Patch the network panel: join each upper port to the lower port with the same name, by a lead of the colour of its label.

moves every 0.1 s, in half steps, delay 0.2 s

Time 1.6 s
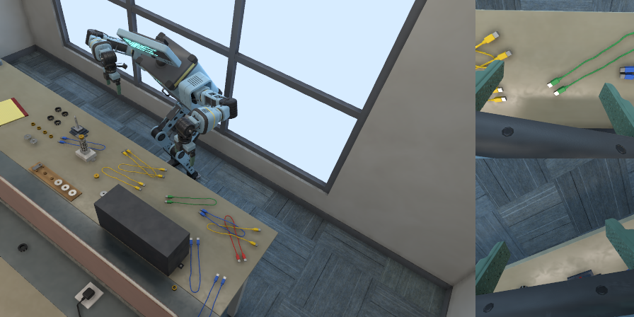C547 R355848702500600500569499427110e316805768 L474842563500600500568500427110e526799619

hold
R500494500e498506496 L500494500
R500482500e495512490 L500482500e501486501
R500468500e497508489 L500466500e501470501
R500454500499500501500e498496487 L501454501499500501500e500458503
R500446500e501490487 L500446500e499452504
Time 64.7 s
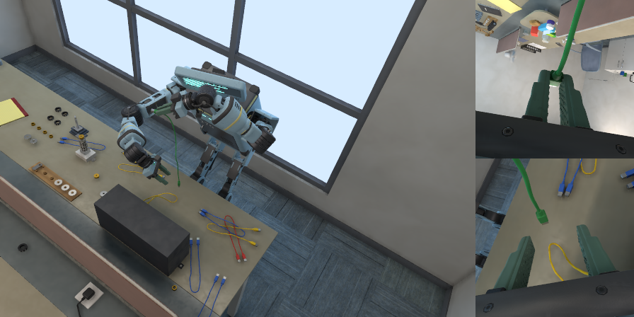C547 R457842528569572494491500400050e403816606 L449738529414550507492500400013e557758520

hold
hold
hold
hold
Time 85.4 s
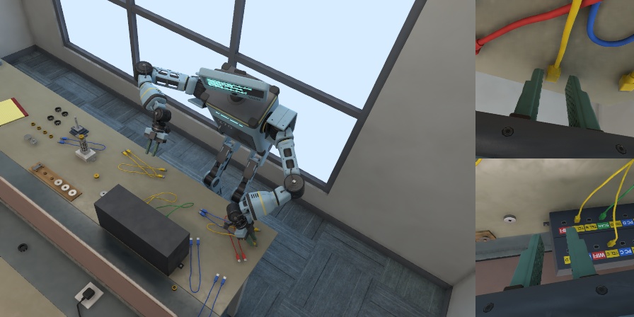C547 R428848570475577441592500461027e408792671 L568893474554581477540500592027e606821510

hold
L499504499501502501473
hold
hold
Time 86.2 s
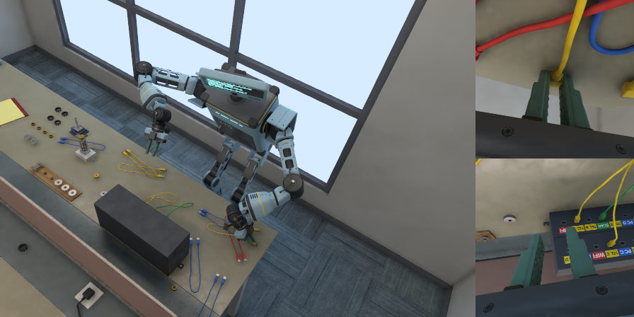C547 R428848570475576441592500461032e408792671 L568893474554581476540500592013e606820510

R473490503514512494500 L500448500
R472490499515514492500 L500436500
R481486488515514492500 L500426497499510499500
R495486479515516492500 L498422496498522496500e521460500
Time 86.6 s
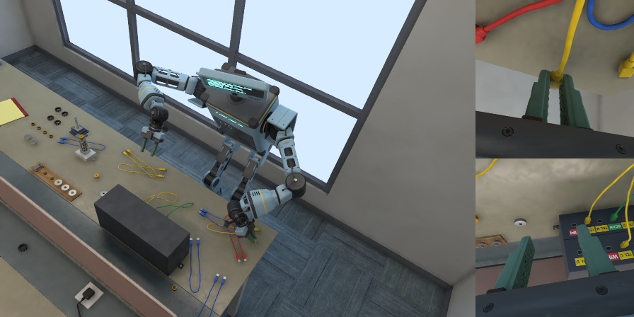C547 R423846570474583450588499453050e408789669 L568883474554581476540500592013e609816510

R510490474515516492500 L500420494498530496500e523460502
R521492473515516492500 L498418493498534496500e529462504
R528494474515516489500 L497420494497536494500e530462506
R530496476515514489500 L497418494496536496500e526462507
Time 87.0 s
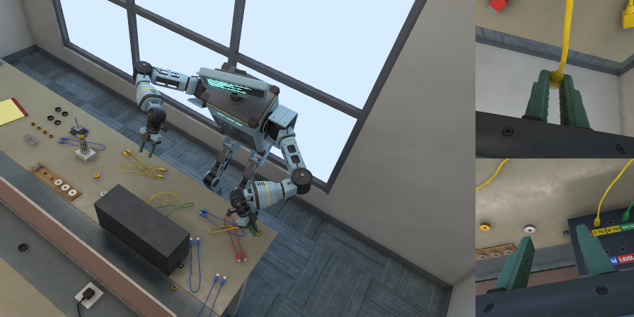C547 R424844565475590463582500443050e410784656 L568865473549579464559500581013e614808511

R530498476515514489500 L494418497496536496500
R530498476512516489500 L491418498496538496500
R531500477512516489500 L489420498496538496500
R533498479514516488500 L485418502496538496500
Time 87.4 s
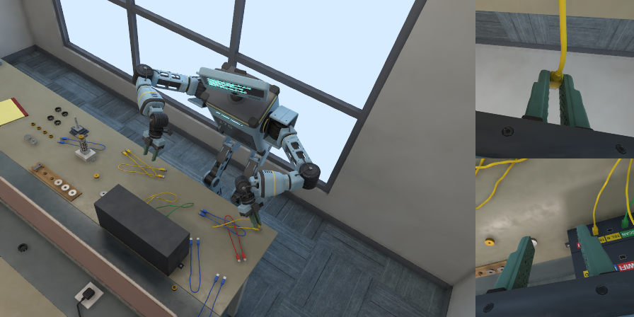C547 R431843560479595476575500434050e413780643 L566847472539576449579500561013e621801513

R534498477514516488500e520490451 L482420505496538496500e520470513
R534498477512514487500e522492452 L478422507496536499500e519468512
R534498477512514487500 L474422508496536499500
R533498476511516488500 L468424512494538497500
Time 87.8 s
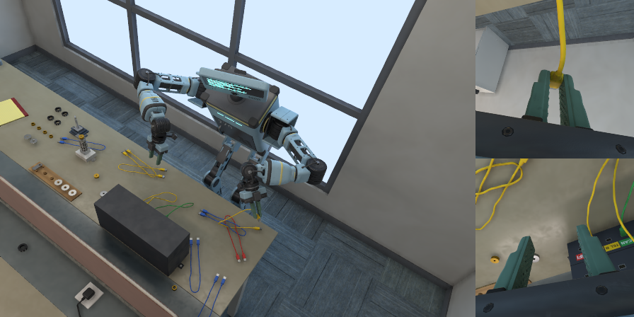C547 R439843555487598488567500426050e417779632 L562829473524573437593500536013e626794515

R533500476509516487500 L465426514493538499500
R534498477511514485500 L463428517494538500500
R534498477511514485500 L460430520494538500500
R534498477508516485500 L457430523494538500500e503470508
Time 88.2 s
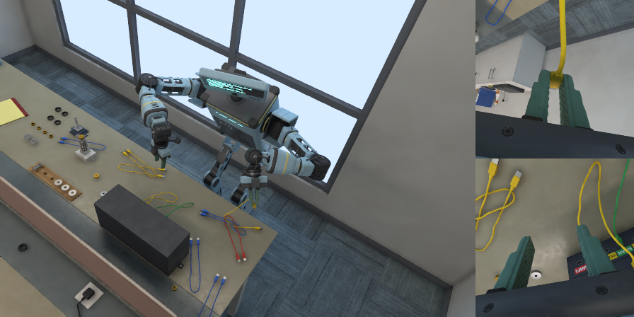C547 R447842549496600498558500418050e421780623 L555812477505570429600500507013e628790517

R536498476508516485500 L453434525496538502500e499470507
R536498476509516484500 L450436528496536502500
R536496476509516484500 L448440531496536502500
R536498476508514485500e521508471 L445442531494538503500
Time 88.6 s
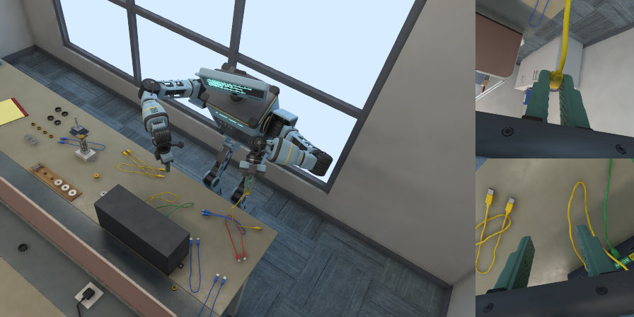C547 R455841544508600504547500412050e426782615 L545798482484567428598500478013e627784518

R536498476506514484500e521506471 L444442533494538503500
R536496476506516484500 L444444535494538503500
R534496474506516484500 L442444537494538503500
R536500476506516484500 L442446537494538503500
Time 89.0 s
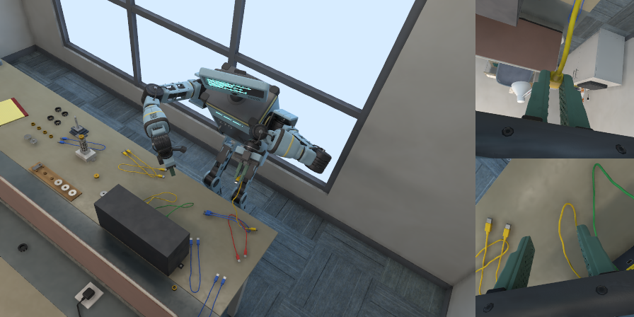C547 R463840539521597508537500407050e430784609 L532785490462564433587500451013e624779518

R537498474505516483500 L444444535496538504500
R538498475503514481500 L444444538496538504500
R538498475503514481500 L444444538496538504500e476482500
R538500475503516484500 L444444538496538504500e472478501
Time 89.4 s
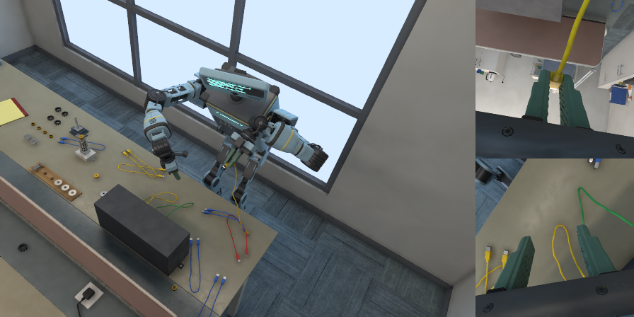C547 R471840533535593509526500403050e434788603 L520772498443561445569500428013e618776517

R540500477503516484500 L445446540497538506500
R540498477502516483500e512510487 L445444540497538506500
R539502478500516482500e508512488 L447446538497536506500
R540502480500514482500 L445444540497536506500
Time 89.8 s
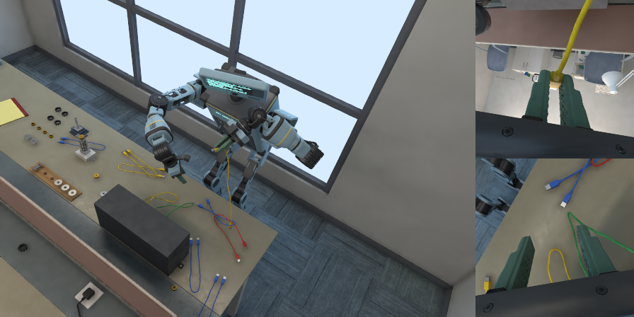C547 R480840528548588507514500401050e437792600 L508760507427557463545500411013e611772517

R540504482500516482500 L447444541499538507500
R540506485500516482500 L448446539499538507500
R539508490500514482500 L451448536500536506500
R536510492499514483500 L455454535500534506500
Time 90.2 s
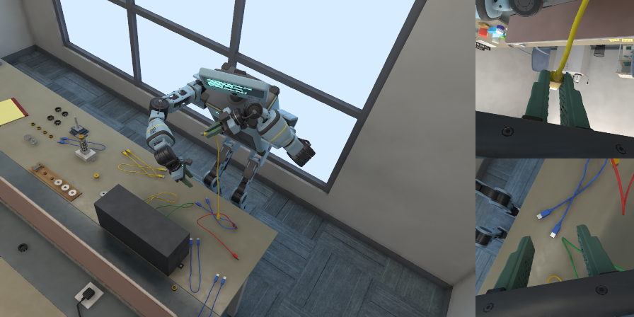C547 R488841524560580501502500400050e438796598 L496748516417553485518500402013e599769516

R529506494499512486500 L463462532499530504500
R524506497499510489500 L473470524499526504500e465492506
R514502499498506493500 L486482512500516503500e485494505
R504502501500502497500 L497494503e499500501
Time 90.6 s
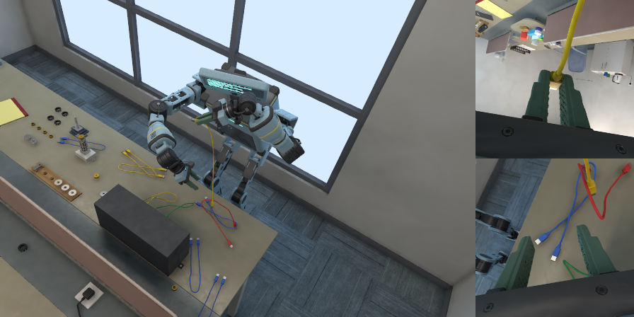C547 R495842522568573495493500400050e436800599 L487739523414551505494500400013e588767517

hold
hold
R499500499
hold
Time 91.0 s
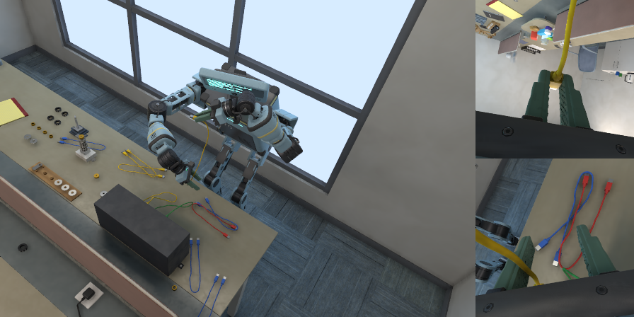C547 R496843522569572495492500400050e436801600 L487738523414550507492500400013e588767518

hold
hold
hold
hold
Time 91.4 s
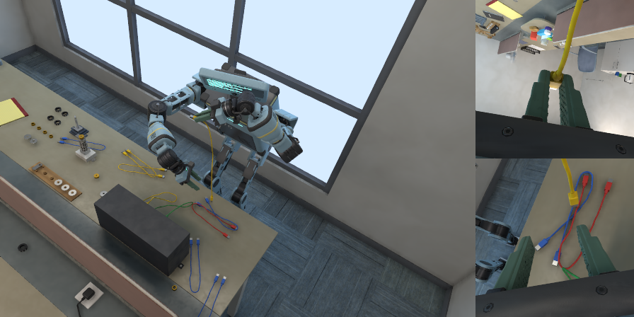C547 R496842522569572495492500400050e436801600 L487738523414550507492500400013e588766518

hold
hold
hold
hold
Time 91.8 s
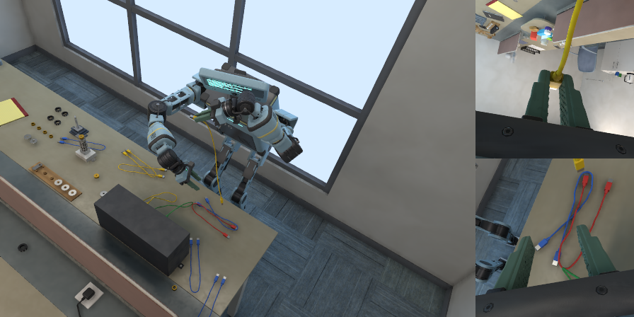C547 R496843522569572495492500400050e436801600 L487738523414550507492500400013e588766518

hold
hold
hold
hold
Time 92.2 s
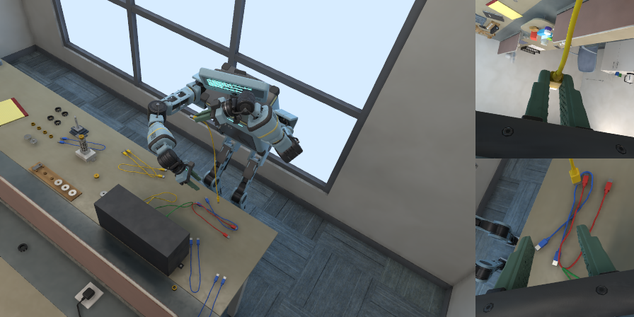C547 R496842522569572495492500400050e436801600 L487738523414550507492500400013e588766518

hold
hold
hold
hold
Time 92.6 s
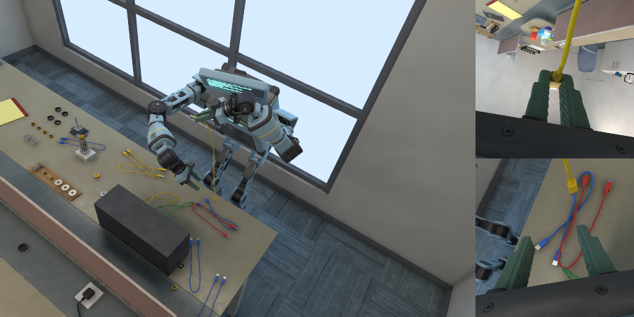C547 R496842522569572495492500400050e436801600 L487738523414550507492500400013e588766518

hold
hold
hold
hold
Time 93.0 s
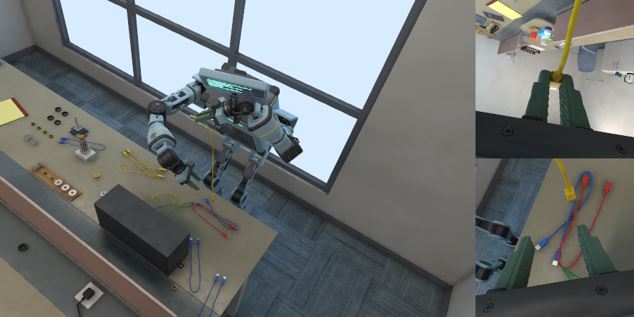C547 R496842522569572495492500400050e436801600 L487738523414550507492500400013e588766518

hold
hold
hold
hold
